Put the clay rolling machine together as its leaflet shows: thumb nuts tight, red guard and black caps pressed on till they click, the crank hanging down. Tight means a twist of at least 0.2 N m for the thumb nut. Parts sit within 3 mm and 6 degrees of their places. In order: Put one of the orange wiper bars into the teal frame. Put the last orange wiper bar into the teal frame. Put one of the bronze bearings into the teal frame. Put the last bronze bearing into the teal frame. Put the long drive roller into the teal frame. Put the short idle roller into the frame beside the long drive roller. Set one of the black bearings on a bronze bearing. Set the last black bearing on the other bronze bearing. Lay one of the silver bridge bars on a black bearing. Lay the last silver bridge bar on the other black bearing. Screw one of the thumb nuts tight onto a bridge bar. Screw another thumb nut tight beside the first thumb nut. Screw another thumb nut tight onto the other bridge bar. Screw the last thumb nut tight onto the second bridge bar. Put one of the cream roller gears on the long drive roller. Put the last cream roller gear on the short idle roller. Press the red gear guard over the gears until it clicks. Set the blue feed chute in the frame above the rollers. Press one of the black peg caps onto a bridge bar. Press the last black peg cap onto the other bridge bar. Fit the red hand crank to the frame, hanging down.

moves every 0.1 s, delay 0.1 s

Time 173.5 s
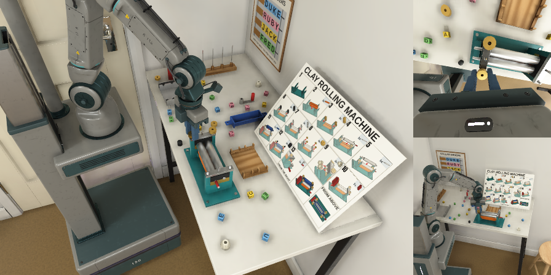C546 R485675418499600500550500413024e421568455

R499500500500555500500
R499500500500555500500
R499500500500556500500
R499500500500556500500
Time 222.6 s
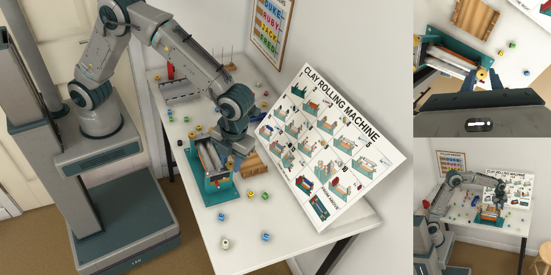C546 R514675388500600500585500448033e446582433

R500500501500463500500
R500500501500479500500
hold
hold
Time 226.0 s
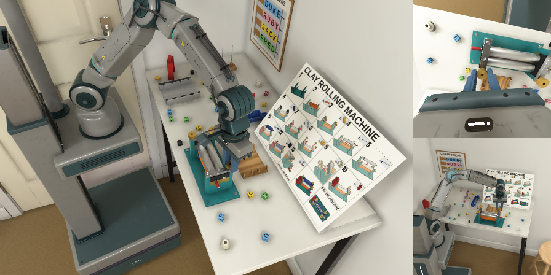C546 R514675388499600501454499589024e462590454

R500500500500549500500e512511512
R500500500500535500515
R500500500500504500509
R500500500500474500500
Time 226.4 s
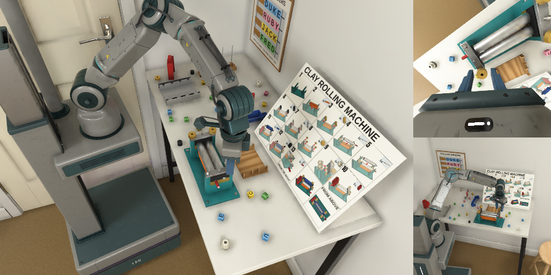C546 R514675388500600501513499599035e467594459

R499500500500454500500
R499500500500445500500
R500500500500442500500
R500499500500442500500
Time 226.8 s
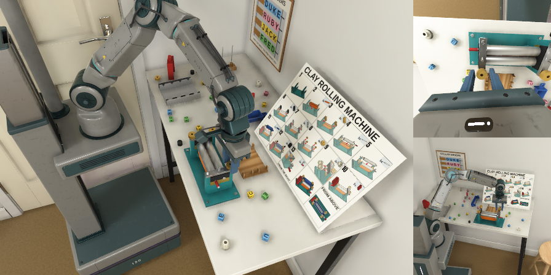C546 R514675388499600501447499585033e463591455

R500499500500441500500
R500500500500441500500
R500500500500442500500
R500500500500442500500
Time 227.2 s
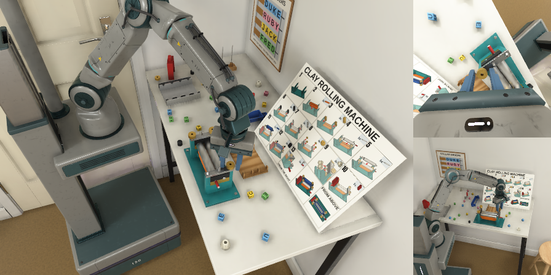C546 R514675388499600500401499513033e458587449

R499499500500442500500
R500500500500442500500
R500500500500442500500
R500500500500441500500
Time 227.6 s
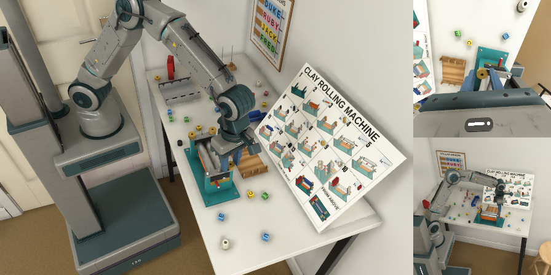C546 R514675388499600500426499433033e454585444

R500500500500441500500
R500500500500442500500
R500499500500442500500
R500499500500442500500
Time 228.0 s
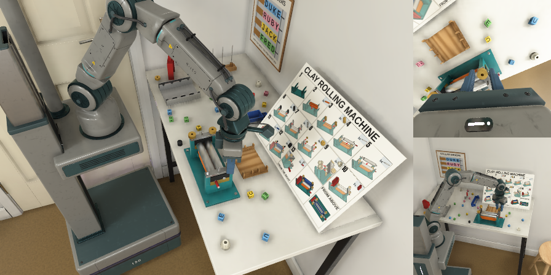C546 R514675388499600499504500400033e450583439

R500500499500442500500
R500501499500442500500
R500500500500441500500
R500500501500443500500
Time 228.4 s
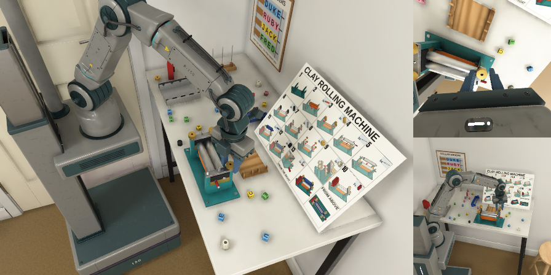C546 R514675388499600500579500439033e447583434

R500500500500451500500
R500500500500462500467
R500500500500479500500
hold
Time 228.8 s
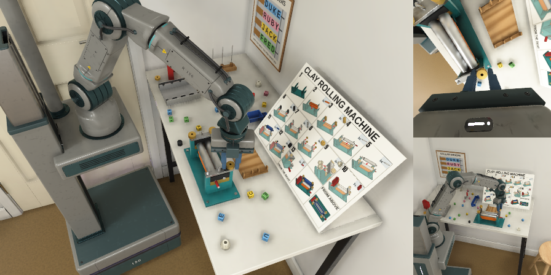C546 R514675388499600500600501500024e445583430

hold
R500500500500503500500
R500500500500517500500
R500500500500533500500
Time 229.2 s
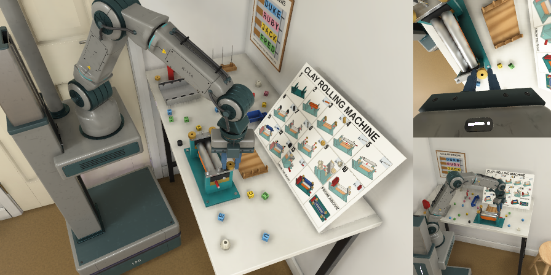C546 R514675388499600500600501497024e445583430

R500500500500547500500
R500500500500555500500
R500500500500558500500
R500500500500558500500
